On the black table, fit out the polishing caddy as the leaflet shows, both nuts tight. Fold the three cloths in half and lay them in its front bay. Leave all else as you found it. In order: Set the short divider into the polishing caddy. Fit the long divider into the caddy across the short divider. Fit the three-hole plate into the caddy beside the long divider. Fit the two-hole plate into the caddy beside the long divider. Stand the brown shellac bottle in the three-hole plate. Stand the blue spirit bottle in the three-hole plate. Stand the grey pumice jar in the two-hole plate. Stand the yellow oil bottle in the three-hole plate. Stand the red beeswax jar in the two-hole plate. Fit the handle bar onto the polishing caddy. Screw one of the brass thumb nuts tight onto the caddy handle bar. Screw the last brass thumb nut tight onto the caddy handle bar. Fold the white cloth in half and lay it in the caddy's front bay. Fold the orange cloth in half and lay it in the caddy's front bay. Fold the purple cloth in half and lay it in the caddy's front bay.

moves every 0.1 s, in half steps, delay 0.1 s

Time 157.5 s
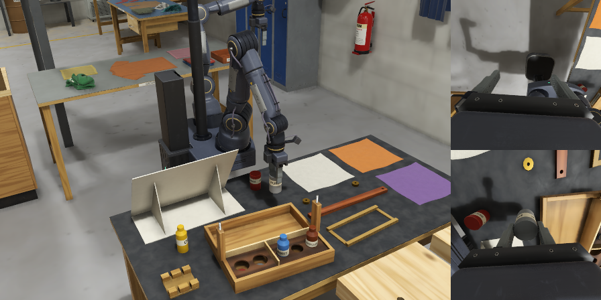C529 R541732609500600500535500406048e515606640 L541649809500600500539500408110e468607787

R457486416
R458490413
R461496411
R462500413
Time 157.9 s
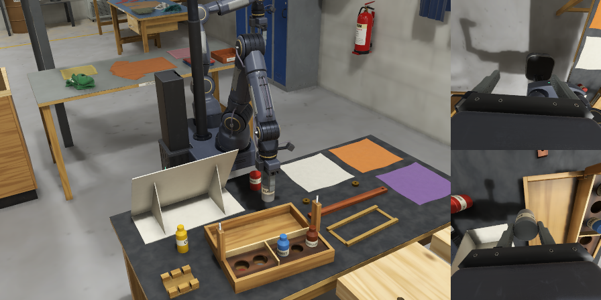C529 R532729589500600500535500406048e525609636 L541649809500600500539500408110e468607787

R464500412
R463498410
R464498412499500498497
R463498415
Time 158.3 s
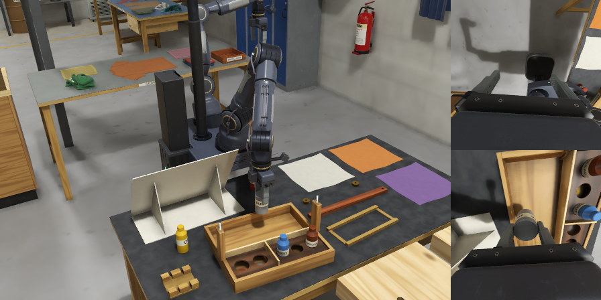C529 R525729572500600500535500406048e535615629 L541649808500600500539500408110e468607787

R462500413
R464500412e520554439
R467498413
R480498412
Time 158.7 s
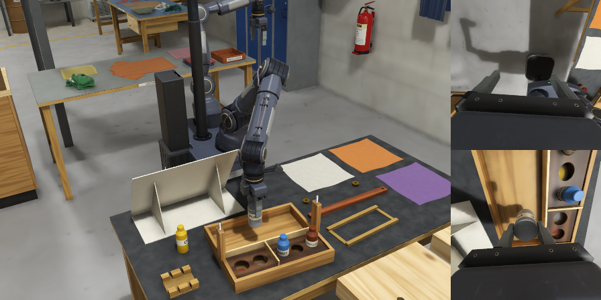C529 R517730552501600500535500406048e540629613 L541649808500600500539500408110e468607787

R495500410
R511502410
R519502414
R519510426
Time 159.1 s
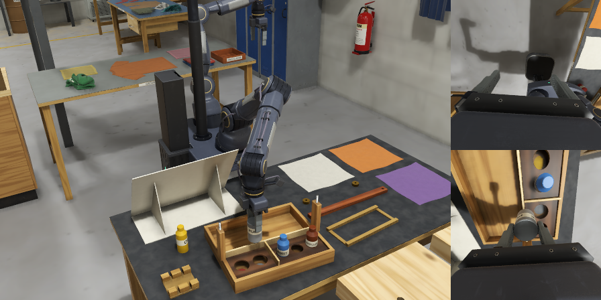C529 R518730532501600500535500406048e540642601 L541649808500600500539500408110e468607787

R513518443498502501500
R507528468
R503532489
R498528501
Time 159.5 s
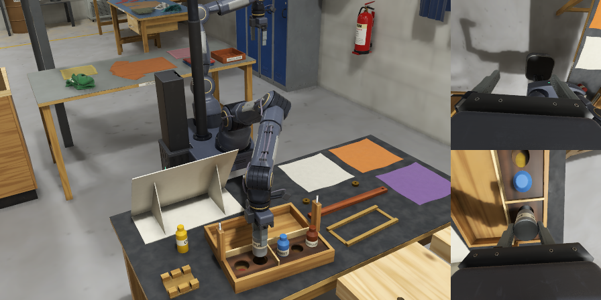C529 R520735524500600500535500406048e539649596 L541649808500600500539500408110e468607787

R499522503
R498514501
R498510501
hold
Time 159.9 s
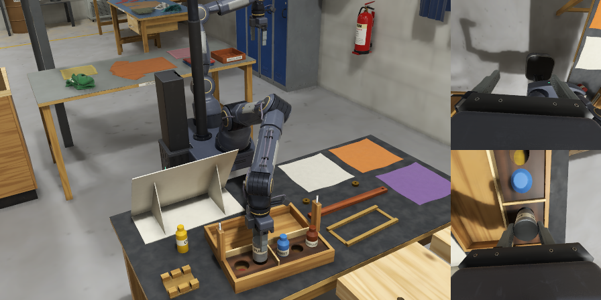C529 R520740524500600500534500406048e539652595 L541649808500600500539500408110e468607787

hold
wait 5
R499498503
hold
hold
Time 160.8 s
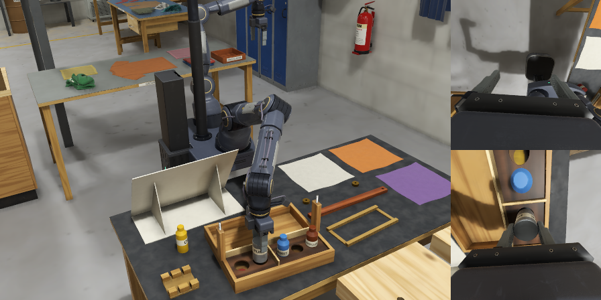C529 R520741525500600500535500406048e539652595 L541649808500600500539500408110e468607787

R498496504
hold
hold
R498500501
R501502502
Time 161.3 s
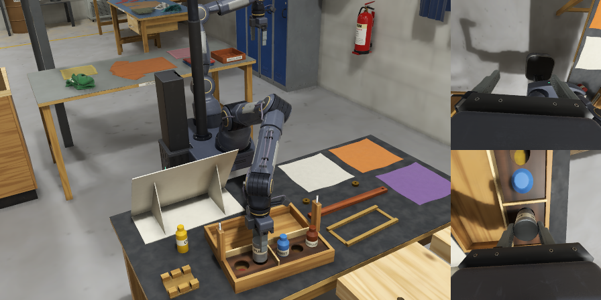C529 R520741525500600500534500406048e539652595 L541649808500600500539500408110e468607787

R501504502e506508499
R499504503
R498504501
R498504501
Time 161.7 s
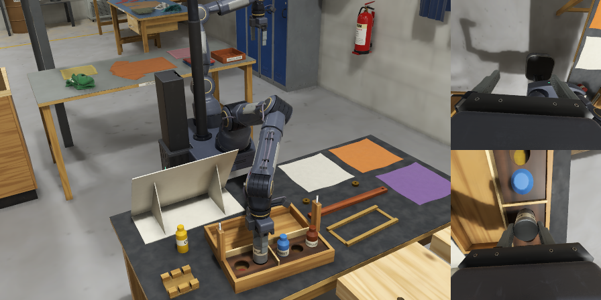C529 R521742525500600500534500406048e540653595 L541649808500600500539500408110e468607787

R498504501
R498504504
R499504503
R498506501
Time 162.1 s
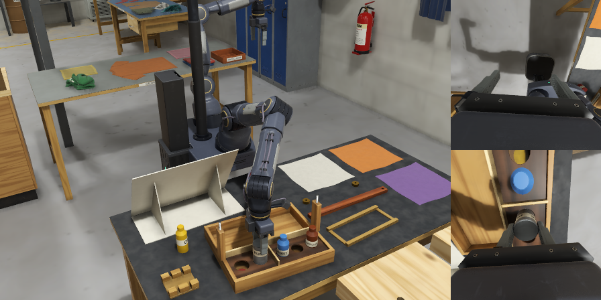C529 R521744525500600500534500406048e540654594 L541649808500600500539500408110e468607787

R498508501
R498510501
R499510503
R498510501
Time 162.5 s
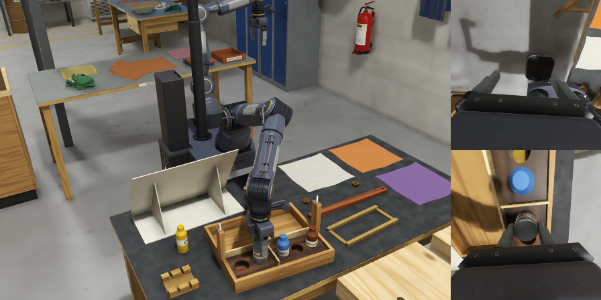C529 R521746525500600500535500406048e540655594 L541649808500600500539500408110e468607787

R498510501
R498510501
R498508501
R498508504
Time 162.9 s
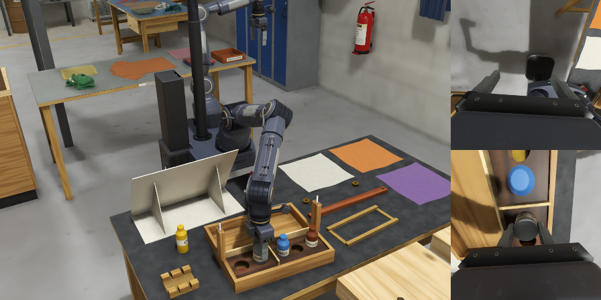C529 R521748525500600500535500406048e540656593 L541649808500600500539500408110e468607787

R499508503
R498506501
R498504501
R497504502
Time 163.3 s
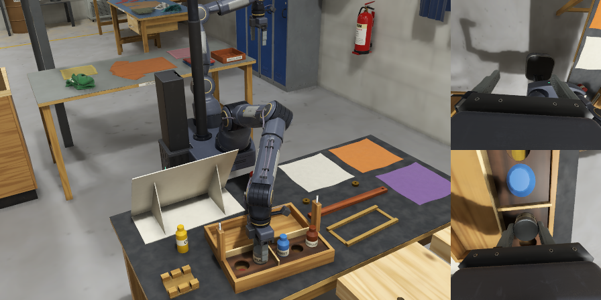C529 R521750525500600500535500406048e540657593 L541649808500600500539500408110e468607787

R498504501
R498504501
R498498501
hold
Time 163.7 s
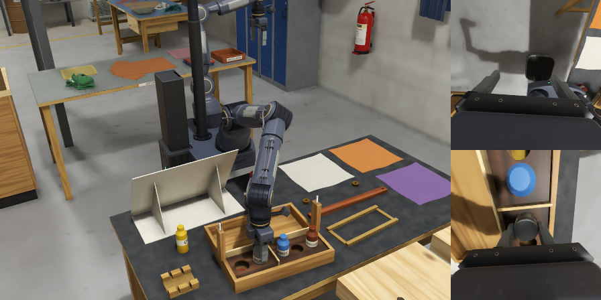C529 R521751525500600500535500406048e540658593 L541649808500600500539500408110e468607787

hold
hold
hold
hold
R498498501500500500514
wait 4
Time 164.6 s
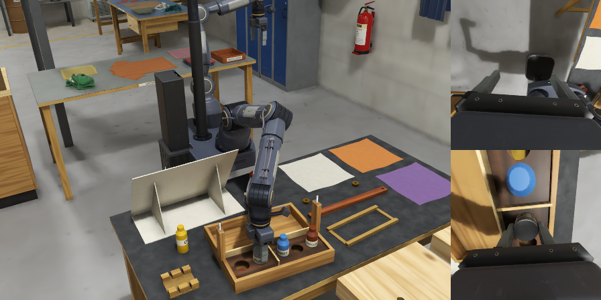C529 R521751525500600500535500406048e540658593 L541649808500600500539500408110e468607787

hold
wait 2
R499492503
R499484503
R498470501
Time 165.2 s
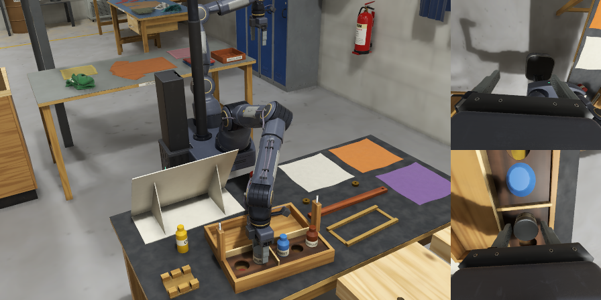C529 R521750525500600500535500406062e540657593 L541649808500600500539500408110e468607787

R497456502
R496442505
R492438514
R480446533500506500500
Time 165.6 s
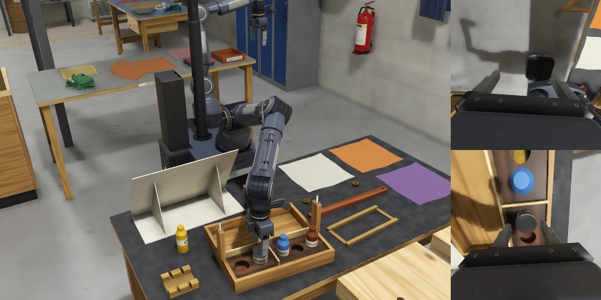C529 R520741525500600499534500406062e539650596 L541649808500600500539500408110e468607787

R468458552500514500500
R455472566502518499500
R451478573502520499500e498448536
R449482575500520500500e498452536
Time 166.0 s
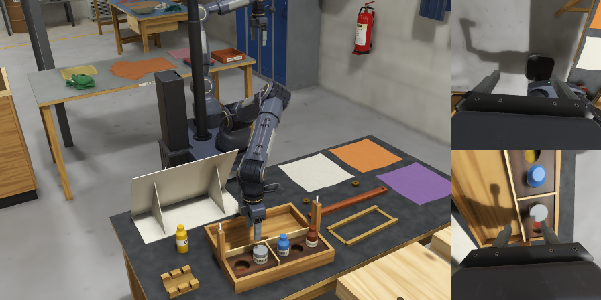C529 R514733535500600500527500404062e539641601 L541649808500600500539500408110e468607787

R447482571500520500500
R438486556502522499500
R426490537502526499500
R414492516501528502500
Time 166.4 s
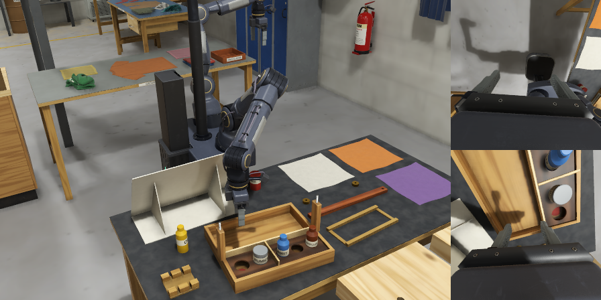C529 R503730549501600500512500401062e537632608 L541649808500600500539500408110e468607787

R410494505501530502500
R407496500500530500500
R407498500500532500500
R409498500500530500500
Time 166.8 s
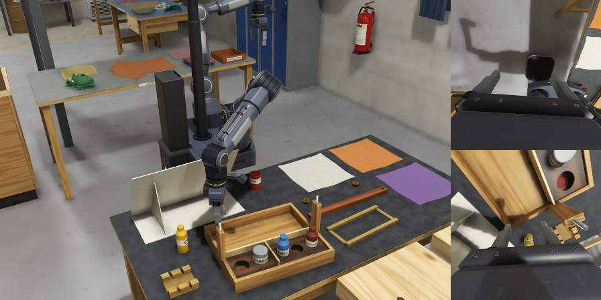C529 R483729551500600500488500401062e529635601 L541649808500600500539500408110e468607787

R411500499500530500500e463534466
R419510501500522500500e464536468
R429518505500514500500
R441522507500508500500
